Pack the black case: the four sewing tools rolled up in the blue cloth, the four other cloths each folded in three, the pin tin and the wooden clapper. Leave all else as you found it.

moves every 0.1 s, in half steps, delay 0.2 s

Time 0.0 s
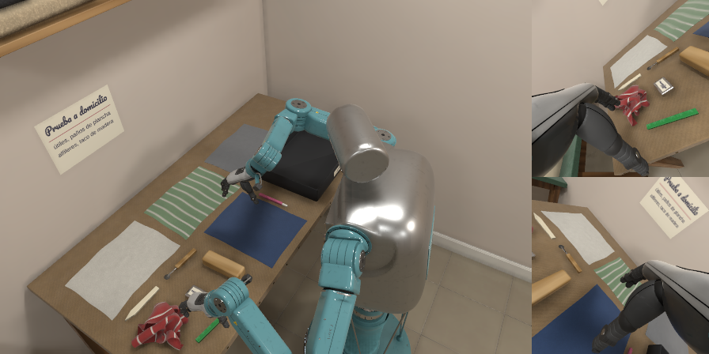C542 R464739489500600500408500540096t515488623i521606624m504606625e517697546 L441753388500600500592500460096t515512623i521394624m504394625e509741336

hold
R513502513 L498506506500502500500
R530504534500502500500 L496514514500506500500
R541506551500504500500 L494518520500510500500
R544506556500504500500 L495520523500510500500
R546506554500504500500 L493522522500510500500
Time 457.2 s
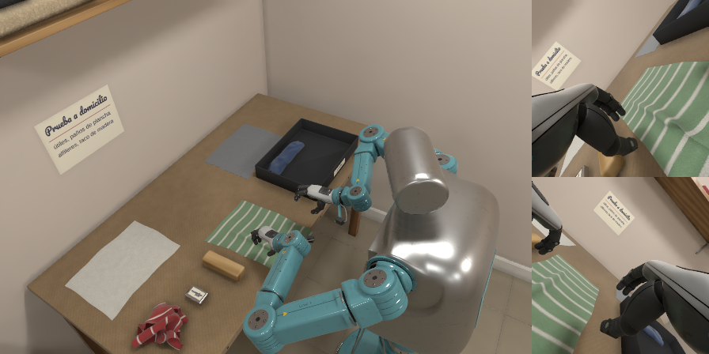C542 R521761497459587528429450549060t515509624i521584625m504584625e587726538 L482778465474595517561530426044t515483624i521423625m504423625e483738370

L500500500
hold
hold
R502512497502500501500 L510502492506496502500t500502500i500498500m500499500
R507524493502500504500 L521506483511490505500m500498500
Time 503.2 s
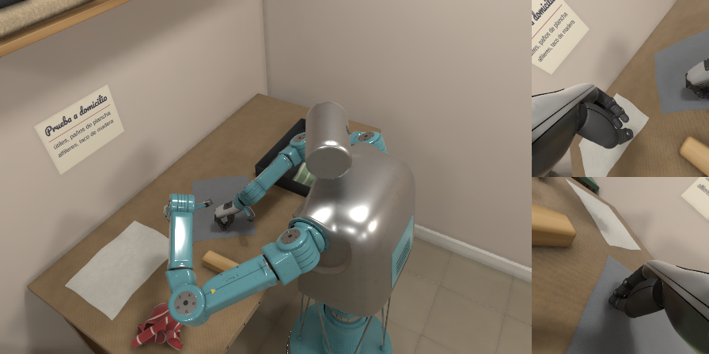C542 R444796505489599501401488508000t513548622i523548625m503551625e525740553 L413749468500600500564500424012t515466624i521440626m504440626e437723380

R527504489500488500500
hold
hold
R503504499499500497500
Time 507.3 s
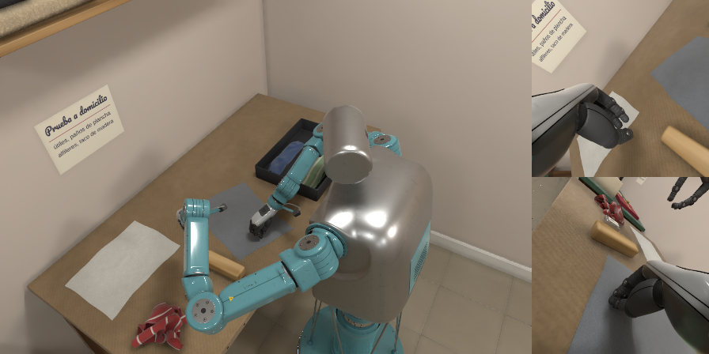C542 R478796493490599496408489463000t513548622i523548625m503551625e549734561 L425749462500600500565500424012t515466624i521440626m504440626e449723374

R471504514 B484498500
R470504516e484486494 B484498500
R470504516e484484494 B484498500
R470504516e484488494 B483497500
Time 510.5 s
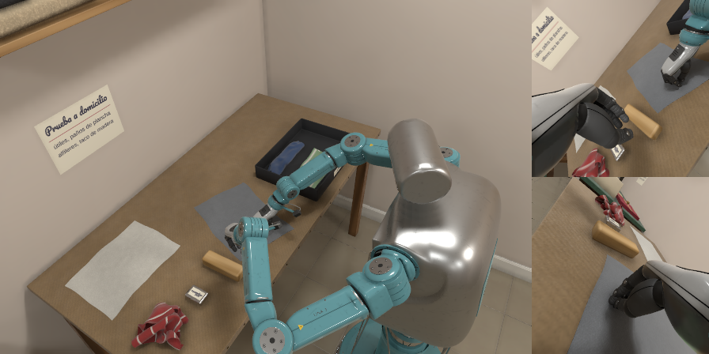C542 R478796493490599496408489463000t513548622i523547624m503550624e568725528 L464749442500600500565500424012t515466624i521440626m504440626e488723354

R518502498500494500500
R537504495500488500500
R547504495500484500500
R549504494499484497500
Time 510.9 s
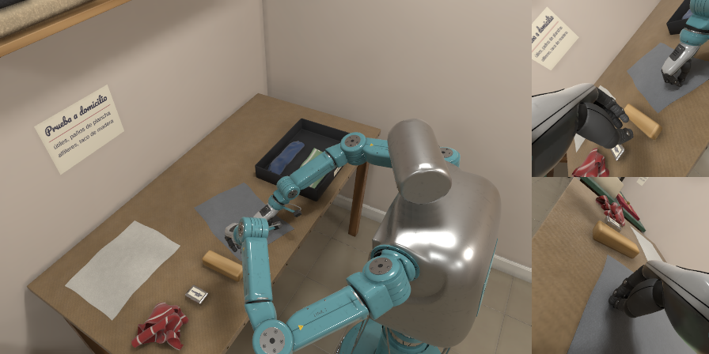C542 R479796493490599496408489461000t513548622i523548624m503551625e569725529 L464749442500600500565500424012t515466624i521440626m504440626e488723354

R548504493499484497500
R548504493500484500500
R549504494500486500500
R549504494499486497500
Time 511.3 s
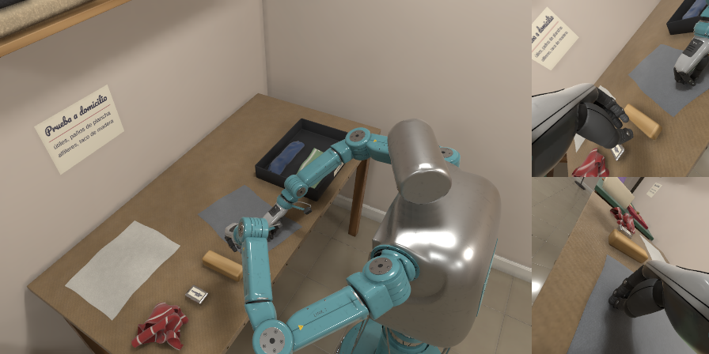C542 R489796492490599495413489451000t513548622i523548624m503551625e574725535 L464749442500600500565500424012t515466624i521440626m504440626e488723354

R549504494499486497500e524492521
R549504494499486497500
R548504496501488498500
R548504496500488500500
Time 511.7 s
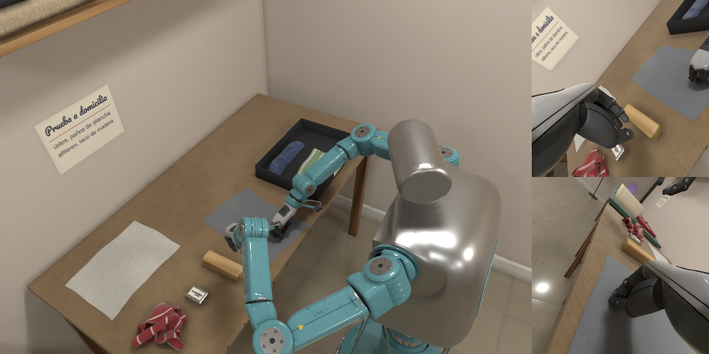C542 R498796490491599494419489443000t513548622i523548624m503551625e580724540 L464749442500600500565500424012t515466624i521440626m504440626e488723354

R548504496498488499500
R547504495499488497500
R531504497
hold
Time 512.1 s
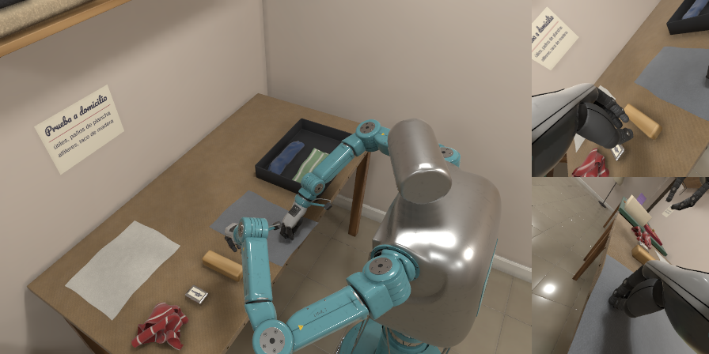C542 R508796489491599493424489436000t513548622i523548624m503551625e586723544 L464749442500600500565500424012t515466624i521440626m504440626e488723354

hold
hold
hold
R503492499501504498500t504512495m501495498 L507506504502498501500t500502500i500498500m500498500
R503480499500510500500t503506498i498495498m501497499 L514514507505498503500t500503500
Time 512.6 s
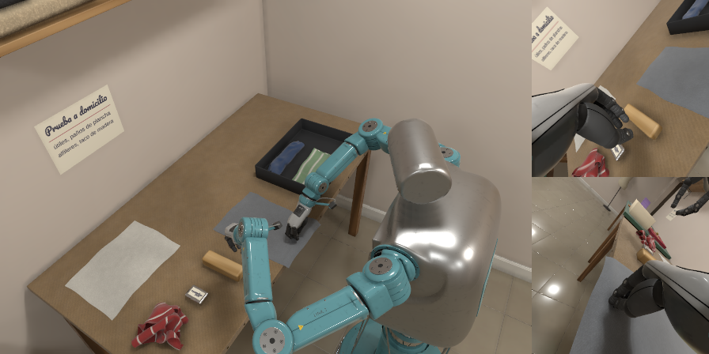C542 R511796489492599493426489434000t513548622i523548624m503551625e588723545 L464749442500600500565500424012t515466624i521440626m504440626e488723354

R500470500500516500500t502492501i498506500m501505500e504478508 L521518509506496506500t500504500i500496500m500496500
R500470500500518500500t502492502i499506501m500503500e507482507 L522518510506496506500t500502500i500498500m500498500
R502474501500520500500t502487502i500509500m500508500e512494508 L523522513507496504500t500504500i500496500m500496500
R504478505499522502500t502492502i500505500m500503500 L526524515507496504500t500502500i500498500m500498500
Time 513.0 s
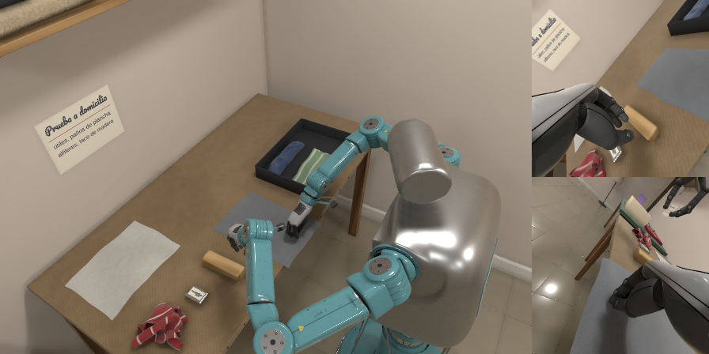C542 R512792489492599494422490439000t513547622i522550625m504552625e588720546 L466751443498600502566503425017t515469624i521437626m504437626e488724354

R509484508498526503500t501491501i499508500m500507500 L528524516506494506500t500505500i500496500m500495500
R512484511497528505500t500497500i499503500m500502500 L528524516507494507500t500502500i500498500m500498500
R516484513496532507500t500492500i500507500m500507500 L531528515507494507500t500505500i500495500m500496500
R517484514496534509500t500497500i500502500m500502500 L531530515507494507500t500502500i500498500m500498500
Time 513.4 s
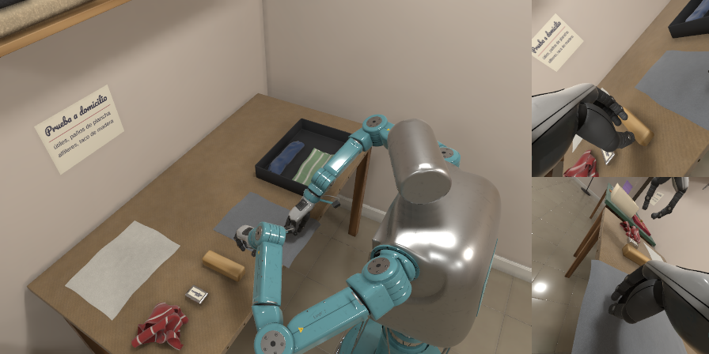C542 R512788490490599494413488452008t515536624i521559625m504559625e592721548 L471756446494600507569509428024t515473624i521434626m504433626e489728354

R521486516497534512500t500493500i500507500m500507500 L532530517509494508500t500505500i500495500m500495500
R521486519497536512500t500497500i500503500m500502500 L532530517508494510500t500502500i500498500m500498500
R523488520498536513500t500493500i500507500m500507500 L534530518508492510500t500505500i500495500m500495500
R526490519500538514500t500498500i500502500m500502500 L534532518508492510500t500502501i500498500m500498500
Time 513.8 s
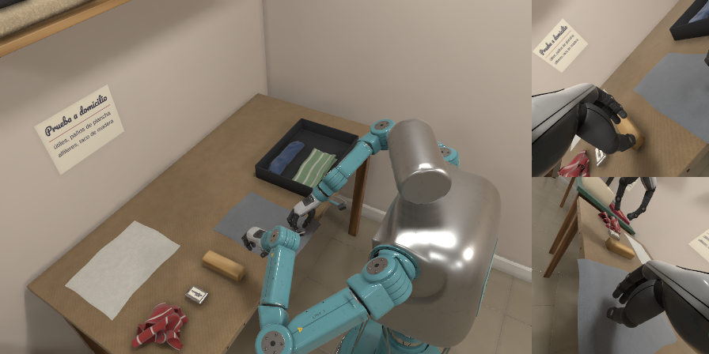C542 R516784493482598495405481475020t515529624i521564625m504564625e601729550 L477762450488599512571517432032t515477624i521429626m504429626e490733355

R527492518500538514500t500493500i500506500m500507500 L535532516508494510500t500505501i500495500m500495500
R527492518499536516500t500497500i500502500m500502500e528530494 L536532514509494511500t501502500i500499500m500499500
R525494517502534516500t500492500i500507500m500507500 L535530516509494511500t501505500i500495500m500495500
R526496515503534517500t501498500i500502500m500502500 L535530516509494511500t500501500i500499500m500499500
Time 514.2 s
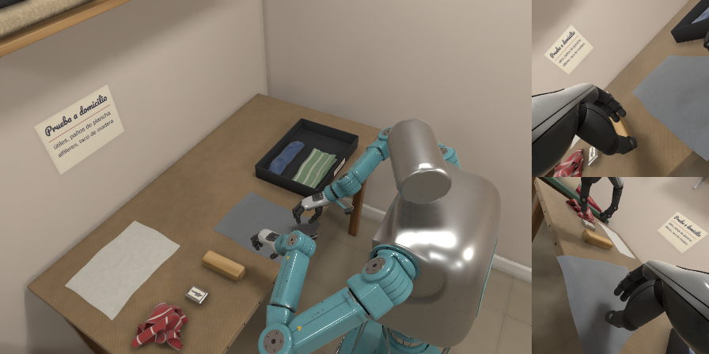C542 R521782497471596500404471502031t515524624i521570625m504570625e609737549 L484768453480596517573526437041t515481625i521425626m504425626e492741360

R523498513504532515500t501493500i500507500m500507500 L533530515509494511500t500505500i500495500m500495500
R523500513504530515500t500498500i500502500m500502500 L534530513508494513500t500502500i500499500m500499500e519538518
R522504510506530516500t500493500i500507500m500507500 L537530513510494514500t500504500i500496500m500496500e523538520
R526508508508530517500t500498500i500502500m500502500 L540530512511494517500t500502500i500499500m500499500
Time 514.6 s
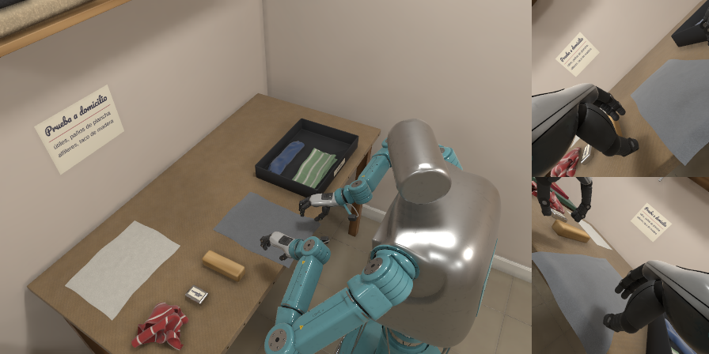C542 R526780501461592510411460524043t515518624i521576625m504576625e614744547 L492774457471593523573537442048t515485625i521421626m504421626e496751364

R527514506511530517500t500495500i500505500m500505500 L543530512514494519500t500503500i500497500m500497500
R527518503511528517500t500498500i500502500m500501500 L543528512516496520500
R523522501511522517500t500496500i500503500m500503500 L536530507513496520500t500503500i500497500m500497500
R519524501511516517500e504526479 L527530503511498519500
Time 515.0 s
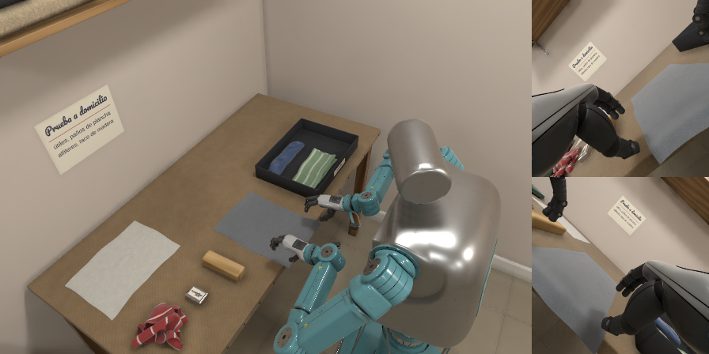C542 R531781503454586524424448540053t515513624i521581625m504581625e615752542 L499780460460587529570550449055t515488625i521418626m504418626e503759368

R513526499510508514500 L518530498509498516500
R508528496508502513500 L512532496508500513500
R507530493507500512500 L508534496509500511500
R506534494508500510500 L505536496509500511500e511508495
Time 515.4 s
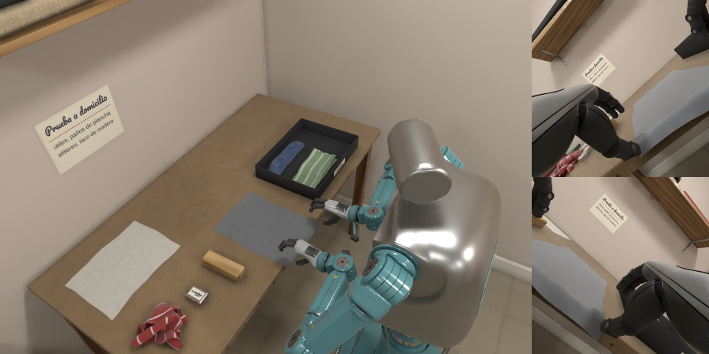C542 R535786504448578536436437544059t515510624i521584625m504584625e616759537 L505786461448578535564563456060t515491625i521416626m504415626e509766369

R505536496508500510500 L505536496507500512500
R505536496508500510500 L505536496505500511500
R505534496506500509500 L505532496506500509500
R504532498506500509500 L504528498507500507500
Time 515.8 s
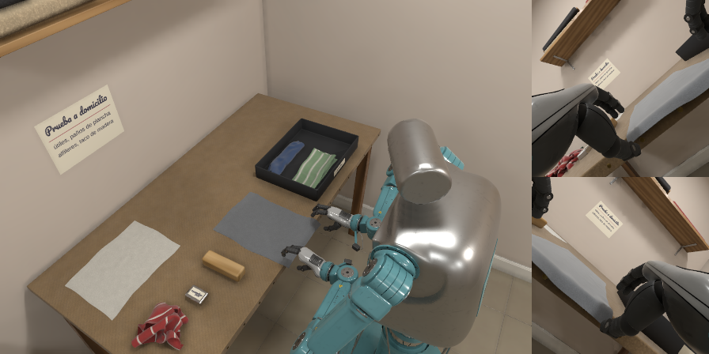C542 R536793503442571540442430541059t515509624i521584625m504584625e618762534 L506793460442571540558571460060t515491625i521416626m504415626e512768367

R504526498504500508500 L503524499506500506500
R504520498504498505500 L503520499502500504500
R501510498 L501510498501500503500
R500504500500500500500
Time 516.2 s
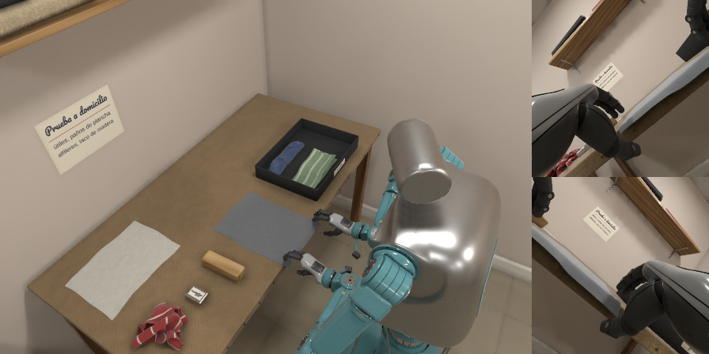C542 R537799502438565543446424537059t515509624i521584625m504584625e619765530 L507799459438565543554576463060t515491625i521416626m504415626e515770367

hold
hold
R491500506e491496503 L492500504
R483500511e487494506 L483500511
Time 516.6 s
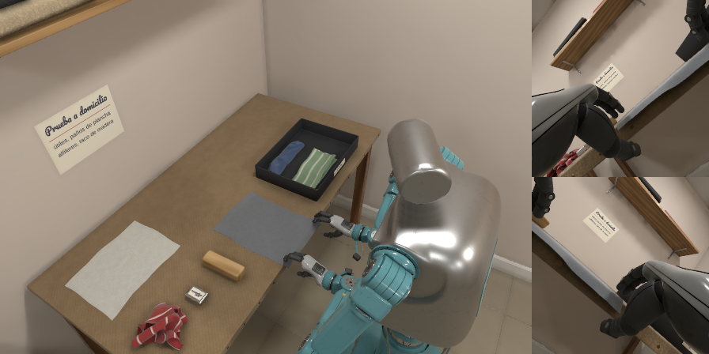C542 R537800502437564543447423536059t515509624i521584625m504584625e619766530 L507801459437564543553577463060t515491625i521416626m504415626e516770367

R477500516e487494506 L476500515
R475500517e488494504 L475500517
R473500518e488494504 L475500517
R475500517e488494504 L475500517
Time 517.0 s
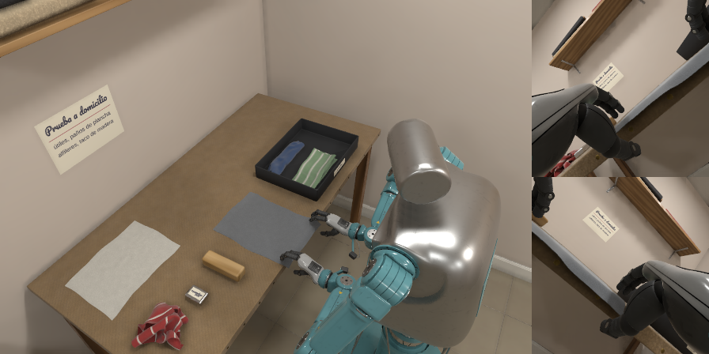C542 R533800505437564543447423536059t515509624i521584625m504584625e617765531 L504801462437564543553577463060t515491625i521416626m504415626e515770368

R481500511 L481500514
R487498508t500501500i500499500 L487498508t500498500i500502500m500502500
Rt500506500i500497500m501499500 Li500501500
R499498502t500503500m501498500 Lt501494499i500504499m500503499
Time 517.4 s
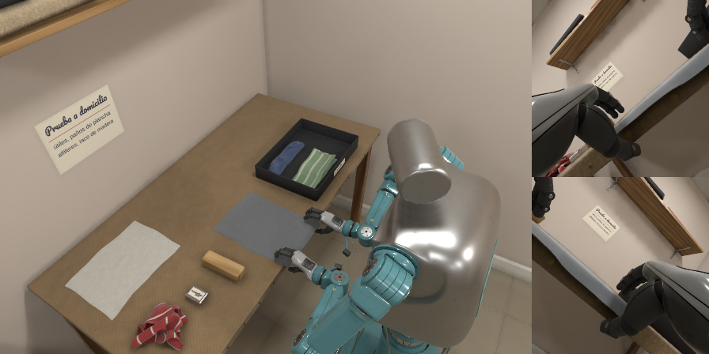C542 R528801507437564543447424536059t515509624i521584625m504584625e615764532 L499801465437564543553577464060t515491625i521416626m504415626e513769371

R501498498t500502500m500499500 L503498499t500497500i500504500m500503500
R502496497t500506500i500496500m500497500 L504496498t500499500i500502500m500502500
R504494498t500503500m500495500 L504494498t500494500i500504500m500504500
R504494498t500502500i500498500m500499500 L504494498t500496500i500505500m500505500
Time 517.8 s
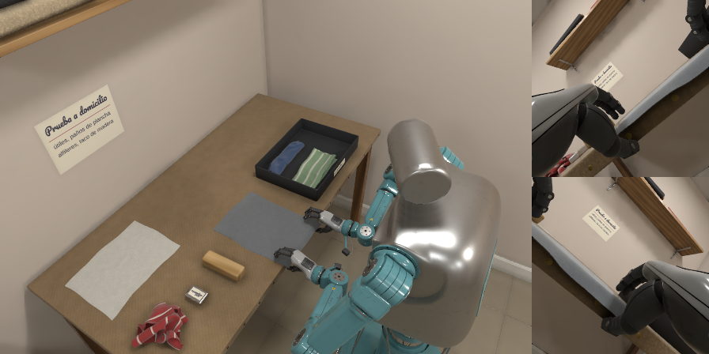C542 R528800508437564543447424536054t515513624i521581625m504583625e615763532 L499800465437564543553577463052t515487625i521420625m504419625e512769371

R504496498t500506500i500495500m500497500 L504494498t500496500
R504496498t500504500m500495500 L504496498t500497500m500502500
R504496498i500496500 L502496497t500499500i500502500m500502500
R504496498t500503500i500496500m500495500 L502496497t500499500
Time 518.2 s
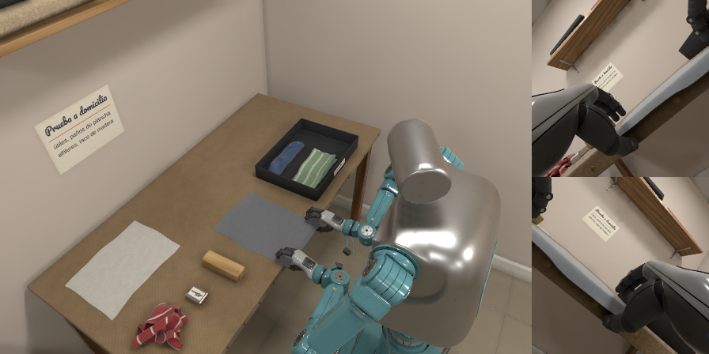C542 R529799507437564543447424537043t515519624i521576625m504579625e615763532 L500799464437564543553577463043t515482625i521424625m504424625e513769370

R504496498t500503500m500495500 L504496498t500494499i500505499m500503499
R504496498t500503500m500499500 L505498496t500495500i500505500m500505500
R504498498t500501500i500499500m500498500 L505498496t500496500i500504500m500505500
R505498496t500504500i500496500m500495500 L504496498t500497500i500504500m500504500
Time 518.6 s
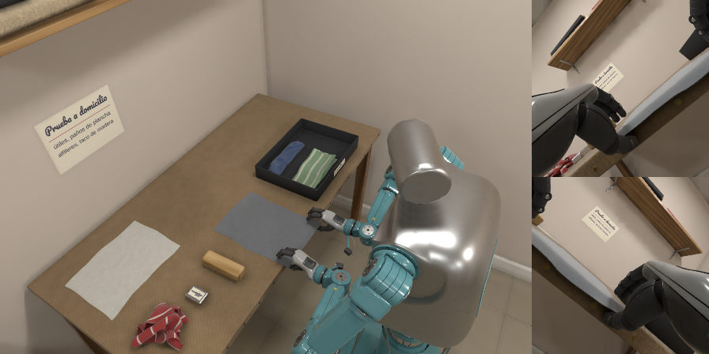C542 R530798507437564543447424536034t515522624i521571625m504572625e616763532 L500798464437564543553577464036t516478624i521428625m504426625e513769370

R505496496t500504500i500496500 L504496498t499496500i500505500m500505500
Rt500505500i500496500m500495500 L504498498t499496500m500505500
R504498498t500505500i500496500m500495500 L504498498t500496500i500504500m500505500
R504498498t500504500i500496500m500495500 L504498498t500496500i500505500m500505500e494496501
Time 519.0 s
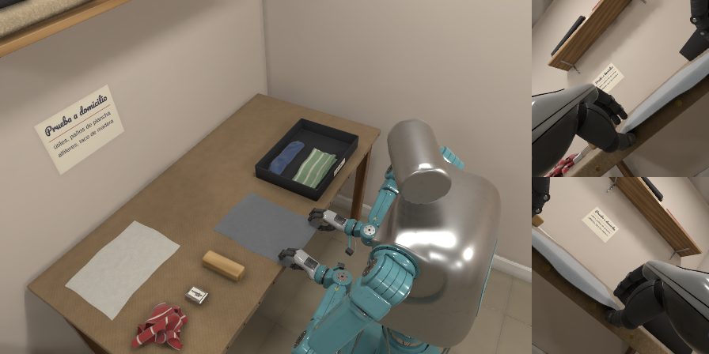C542 R531797506437564543447423536026t516526624i521567625m504567625e616763532 L501797463437564543553577463026t515474624i521434625m504433625e513769369

R504498498t500504500i500496500m500496500 L504498498t500496500m500504500
R504500498t500502500i500499500m500499500 L502498497t500496500i500505500m500505500
R504500498t500506498i500496499m500498499 L504500498t500496500i500503500
R504500498t499504500i500496500m500495500 L504500498t500497499m500501499
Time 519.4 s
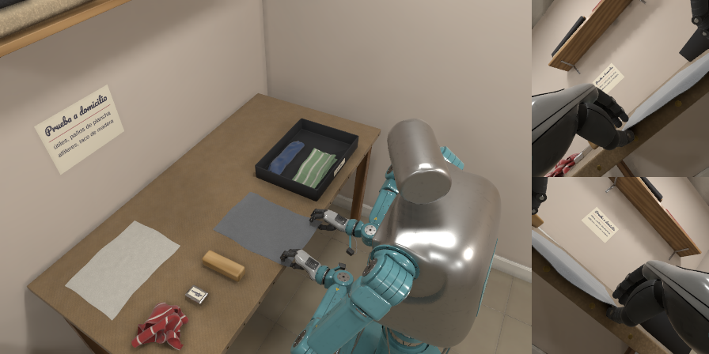C542 R531797506437564543447423536016t516531624i521563625m504562625e616763532 L502797463437564543553577463015t515469624i521439625m504439625e512768369

R504500498t499503500 L504498498t500492498i500505499m500502499
R504500498t500502501i500497501 Lt500497500i500502500m500502500
Rt500502500i500499500 Lt500499500i500501500m500500501
Rt501507498i500495498m500498499 Lt500502501m500500501
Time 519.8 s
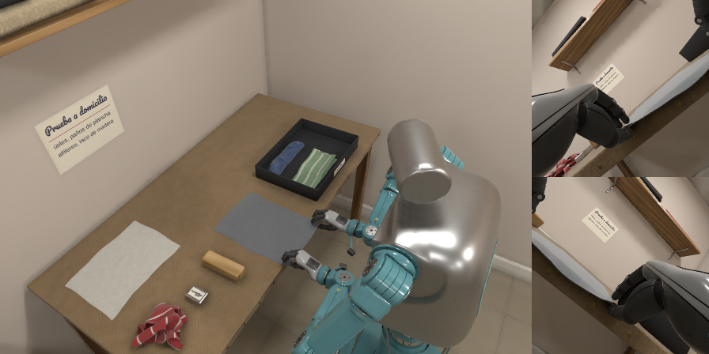C542 R532797505437564543447423536008t515535624i521559625m504558625e617764532 L503797462437564543553577463005t515463623i521444625m504442624e513769369

Rt500504500i500496500m500497500 Lt500499500i500501500
Rm500495500 L501500498t500495499i499504499m500502499
R501498498t499502501i500497501 Lt500497500i500504500m500505500
Rt500504500i500494500m500495500 Lt500497501i500504501m500505500
